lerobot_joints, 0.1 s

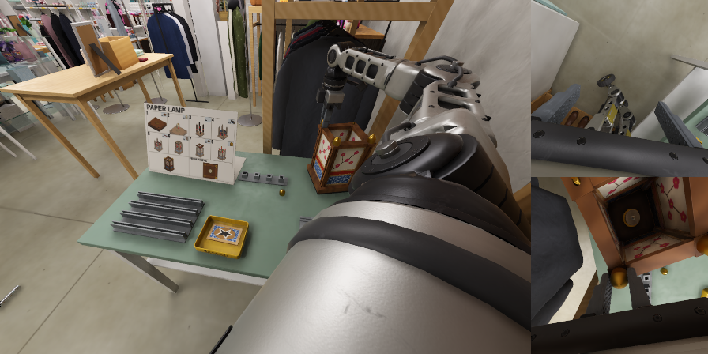R joints 38 90 -36 63 88 -92 115, 317 -670 253, 0 -1 -100, -61 79 0, 24. L joints 110 105 -86 132 103 -111 81, 240 400 331, 0 0 -100, 79 -62 0, 110. Torso joints 458. Base. Head -50 45. Camera 92 -62 574, 46 -54 -71, -77 -64 0
{"right_j1.pos": 38.4, "right_j2.pos": 89.8, "right_j3.pos": -36.0, "right_j4.pos": 62.7, "right_j5.pos": 88.4, "right_j6.pos": -92.0, "right_j7.pos": 114.9, "right_grip.pos": 22, "left_j1.pos": 110.0, "left_j2.pos": 104.6, "left_j3.pos": -85.8, "left_j4.pos": 132.0, "left_j5.pos": 102.6, "left_j6.pos": -110.7, "left_j7.pos": 81.3, "left_grip.pos": 100, "t1.pos": 457.9, "forward.pos": 0.0, "left.pos": 0.0, "turn_left.pos": 0.0, "pan.pos": -49.9, "tilt.pos": 44.9}

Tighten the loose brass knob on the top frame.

{"right_j1.pos": 38.0, "right_j2.pos": 90.0, "right_j3.pos": -35.7, "right_j4.pos": 62.6, "right_j5.pos": 89.0, "right_j6.pos": -91.7, "right_j7.pos": 143.2, "right_grip.pos": 0, "left_j1.pos": 110.0, "left_j2.pos": 104.6, "left_j3.pos": -85.8, "left_j4.pos": 132.0, "left_j5.pos": 102.6, "left_j6.pos": -110.7, "left_j7.pos": 81.3, "left_grip.pos": 100, "t1.pos": 457.9, "forward.pos": 0.0, "left.pos": 0.0, "turn_left.pos": 0.0, "pan.pos": -49.8, "tilt.pos": 44.9}
